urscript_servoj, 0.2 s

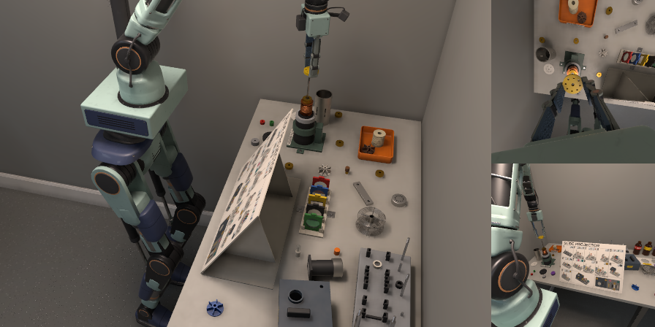R joints -4 28 32 94 -17 62 13, 479 237 292, 1 0 -100, 46 -89 0, 41. Torso joints 427. Base. Camera 697 -1123 1109, -22 71 -66, 95 30 0
servoj([-0.0631, 0.4924, 0.5660, 1.6467, -0.2935, 1.0780, 0.2309])
rq_move(179)
set_torso([0.427])
set_base([0.000, 0.000, 0.0000])

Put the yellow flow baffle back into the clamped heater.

servoj([-0.0686, 0.5006, 0.5627, 1.6684, -0.2961, 1.0511, 0.2394])
rq_move(196)
